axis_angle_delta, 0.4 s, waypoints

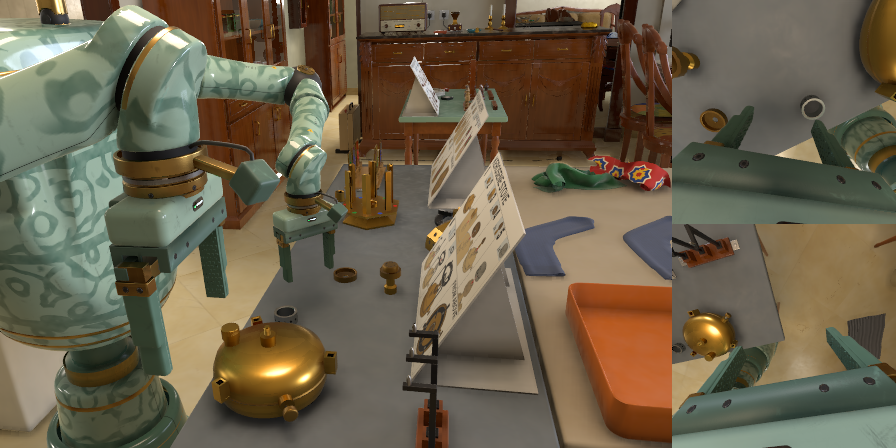R 391 -370 316, 1 0 -100, -1 -100 0, 110. L 360 160 96, 0 0 -100, -72 -70 0, 80. Base. Camera 604 -757 571, -18 91 -38, 98 18 -4

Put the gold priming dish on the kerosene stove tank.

right position: 0.0 0.0 0.0; rotation: -0.99 0.10 -0.09 0.1
left position: 3.0 10.0 -2.7; rotation: 0.00 -0.01 1.00 26.6
